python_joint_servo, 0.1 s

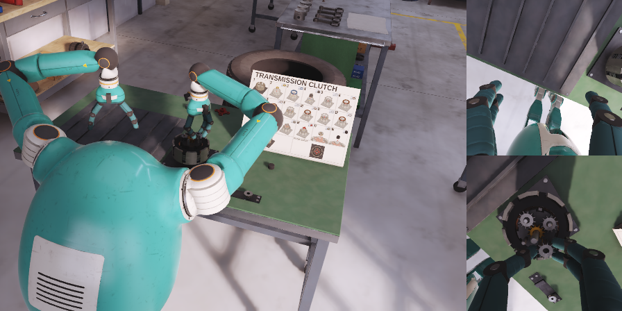R joints 116 45 -71 87 99 -96 101, 520 -46 118, 1 0 -100, 85 -53 1, 20, tips 0 -18 145, 12 19 146, -12 19 147. L joints 108 81 -56 125 -67 100 6, 383 210 167, 0 -1 -100, 39 -92 1, 126, tips 0 75 145, 12 -74 146, -12 -74 146. Torso joints 415. Base. Camera -718 -490 945, 80 20 -57, 29 -95 8
right.servo_j([2.026, 0.780, -1.246, 1.527, 1.725, -1.673, 1.765])
right.gripper.move(0.020)
right.move_thumb(0.000, -0.018, 0.145)
right.move_index(0.012, 0.019, 0.146)
right.move_middle(-0.012, 0.019, 0.147)
left.servo_j([1.891, 1.417, -0.981, 2.179, -1.165, 1.747, 0.103])
left.gripper.move(0.126)
left.move_thumb(0.000, 0.075, 0.145)
left.move_index(0.012, -0.074, 0.146)
left.move_middle(-0.012, -0.074, 0.146)
torso.move(0.415)
base.move(0.000, 0.000, 0.000)

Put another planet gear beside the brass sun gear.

right.servo_j([2.009, 0.777, -1.253, 1.540, 1.709, -1.656, 1.773])
right.gripper.move(0.006)
right.move_thumb(0.000, -0.006, 0.141)
right.move_index(0.012, 0.010, 0.144)
right.move_middle(-0.012, 0.008, 0.143)
left.move_thumb(0.000, 0.076, 0.145)
